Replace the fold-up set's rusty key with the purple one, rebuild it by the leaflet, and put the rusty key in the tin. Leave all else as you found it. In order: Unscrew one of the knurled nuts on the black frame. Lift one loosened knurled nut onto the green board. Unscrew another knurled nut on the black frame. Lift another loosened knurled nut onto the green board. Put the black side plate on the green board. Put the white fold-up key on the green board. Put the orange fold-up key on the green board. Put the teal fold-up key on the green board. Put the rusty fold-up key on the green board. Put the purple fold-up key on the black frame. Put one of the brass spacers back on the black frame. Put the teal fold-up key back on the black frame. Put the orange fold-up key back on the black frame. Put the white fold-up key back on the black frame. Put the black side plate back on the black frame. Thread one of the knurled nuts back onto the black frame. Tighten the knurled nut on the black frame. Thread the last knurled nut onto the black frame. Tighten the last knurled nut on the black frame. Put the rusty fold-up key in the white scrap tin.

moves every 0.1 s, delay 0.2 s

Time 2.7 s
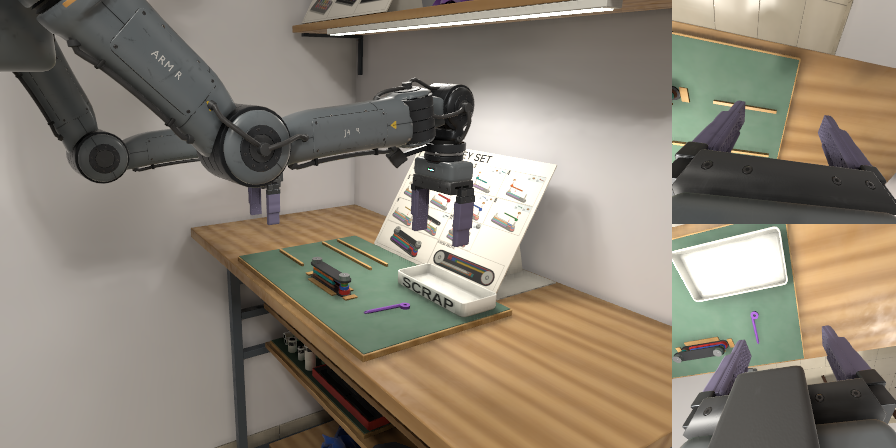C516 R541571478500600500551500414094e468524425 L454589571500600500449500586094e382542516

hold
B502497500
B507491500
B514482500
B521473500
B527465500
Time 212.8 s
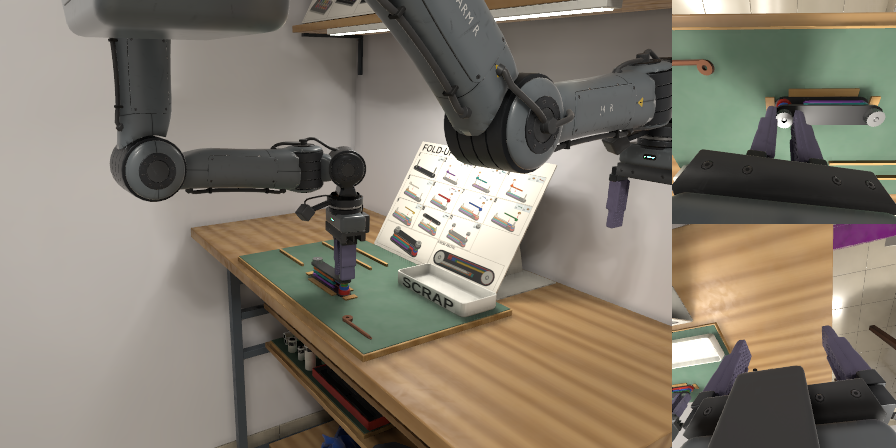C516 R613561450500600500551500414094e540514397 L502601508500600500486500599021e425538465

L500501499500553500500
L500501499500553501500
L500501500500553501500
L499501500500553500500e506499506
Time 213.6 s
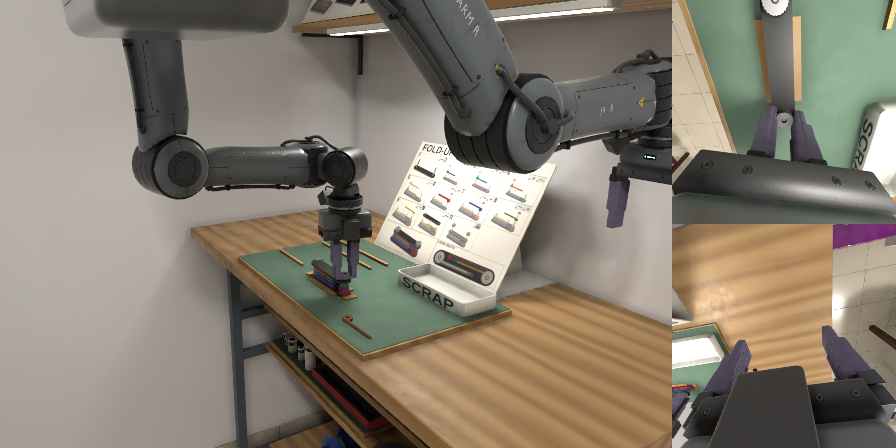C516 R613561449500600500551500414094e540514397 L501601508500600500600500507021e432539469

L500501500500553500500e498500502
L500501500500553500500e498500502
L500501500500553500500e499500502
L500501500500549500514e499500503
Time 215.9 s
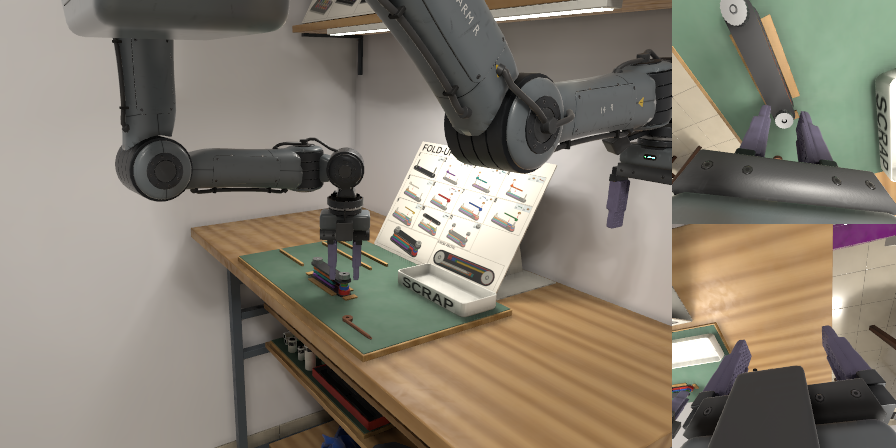C516 R613561449500600500551500414094e540514397 L501601508500600500599500517035e425538465

L500500500501447500500
L500499501501446500500
L500500500500446500500
L500500499500446500500
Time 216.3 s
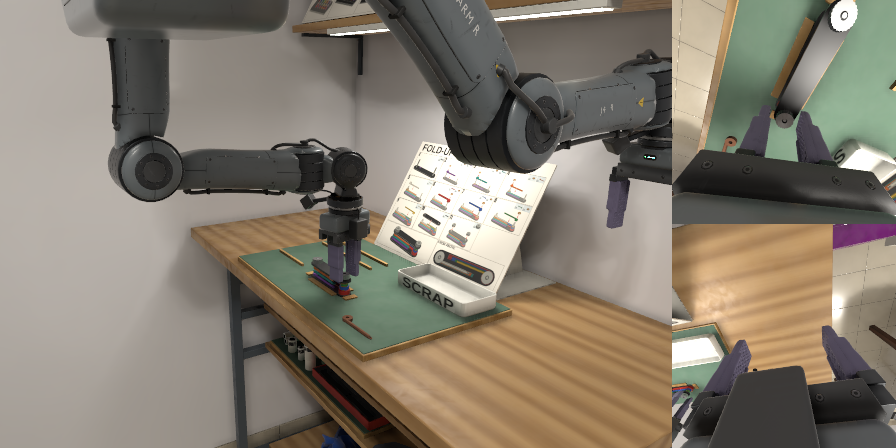C516 R613561449500600500551500414094e540514397 L501601508500600500553500585035e423538464

L500500500500446500500
L500500501500446500500
L501500500500446500500
L500500500500446500500
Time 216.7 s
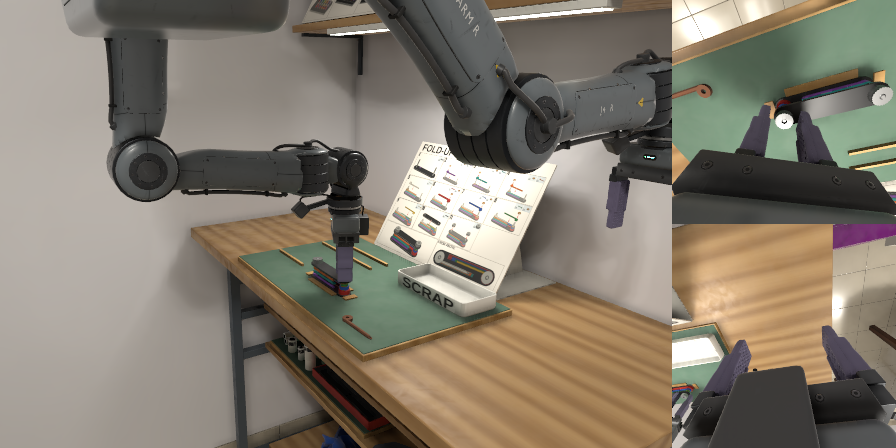C516 R613561449500600500551500414094e540514397 L501601508500600500473501596035e422538464

L500500500500446500500
L500500500500446500500
L500500500500446501500
L500499500500446501500e510501509
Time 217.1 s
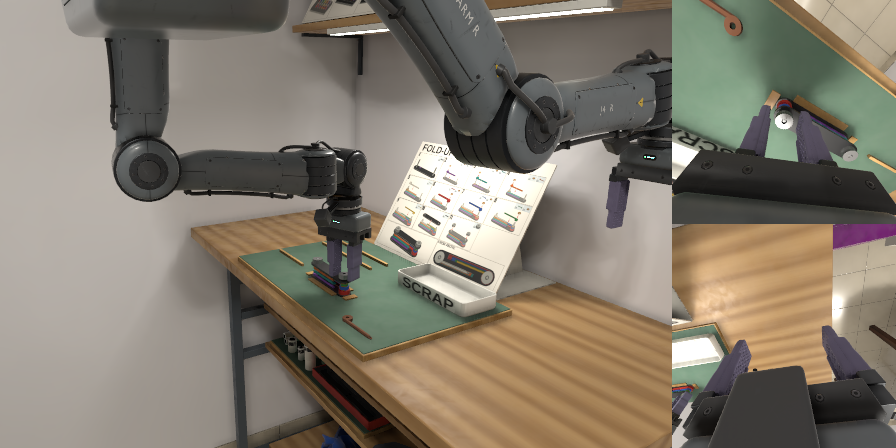C516 R613561449500600500551500414094e540514397 L501601507501600500410501544035e424538465

L500499501500446500500
L500500500500446500500
L500500500500446500500
L500500500500446501500
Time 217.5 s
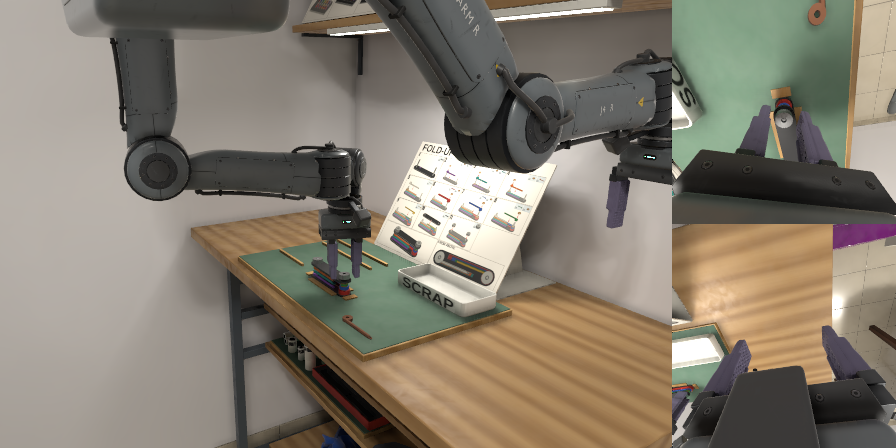C516 R613561449500600500551500414094e540514397 L501601507501600500411500454035e428538468

L500500500500446501500e505500506
L500500501500446500500e500500503
L499500500500446500500e500500502
L501500500500446500500e499500502
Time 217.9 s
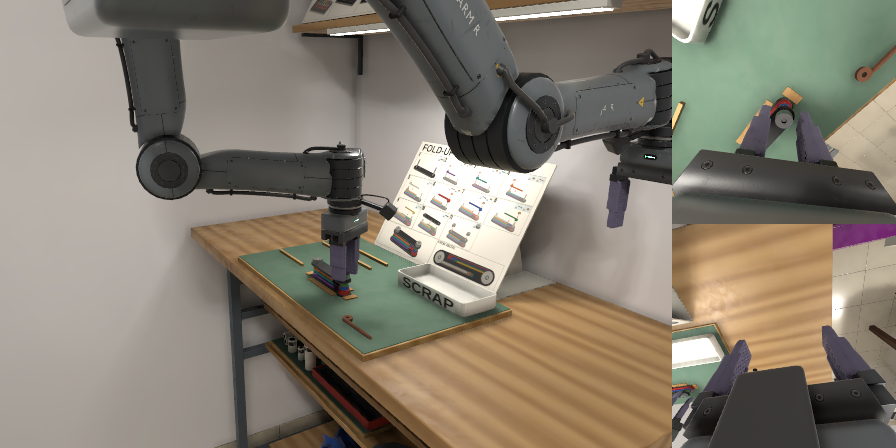C516 R613561449500600500551500414094e540514397 L501601508500600500475500403035e431539470

L501500500500446500500e498499501
L499500499500446500500e500499501
L499500500500449500482e500499501
L501500500500469500500
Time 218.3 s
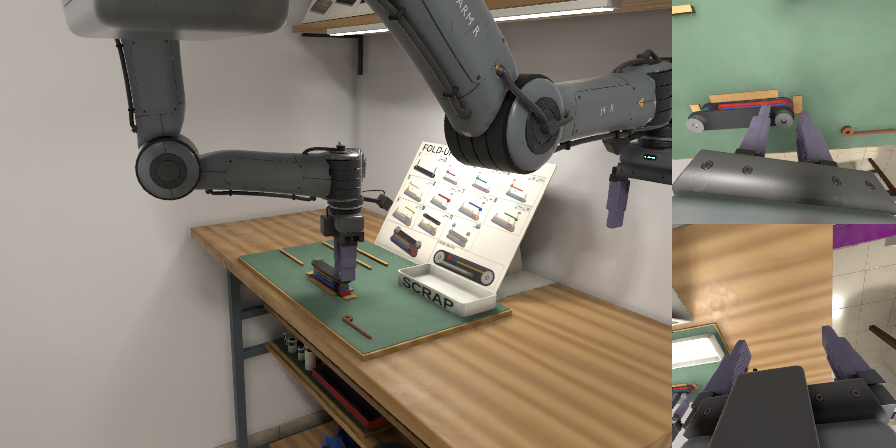C516 R613561449500600500551500414094e540514397 L501601508500600500545500411035e431539470

L500500500500490500500
hold
L500500500
hold
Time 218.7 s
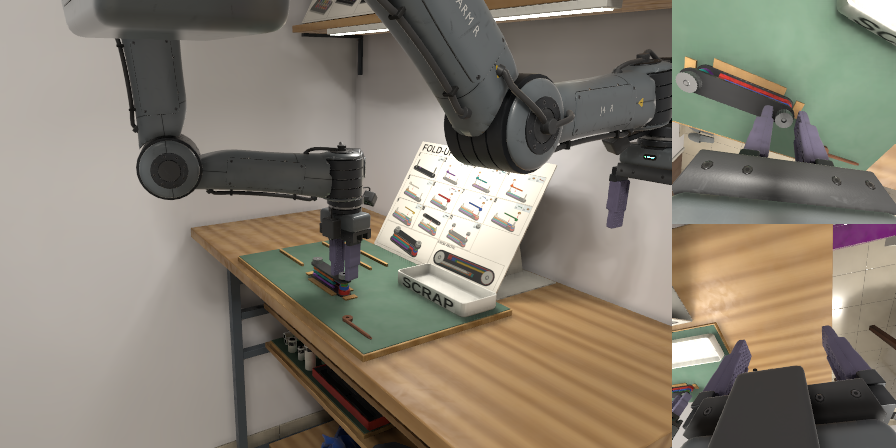C516 R613561449500600500551500414094e540514397 L501600508500600500568500427021e431539471

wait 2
L500500500500523500500
L500500500500546500500
L500500500500554500500
L500500500500554500500
